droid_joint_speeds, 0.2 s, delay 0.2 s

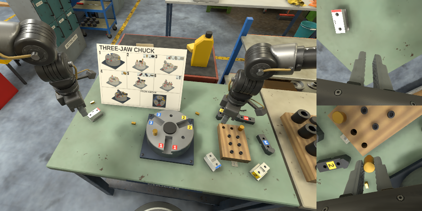R joints 100 38 -119 109 -66 0 102, 487 -286 103, 0 0 -100, -84 54 0, 19. L joints 108 40 -117 114 -70 6 -76, 480 285 172, 0 0 -100, -85 -52 0, 14. Torso joints 843. Base. Camera 126 -1 652, 62 0 -78, -1 -100 0

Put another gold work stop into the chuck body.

[0.04, -0.57, 0.14, -0.20, -0.06, 0.18, -0.03, 1.00, 0.00, 0.01, 0.00, -0.01, 0.00, 0.01, -0.02, 0.88, -0.003, 0.000, 0.000, 0.00]
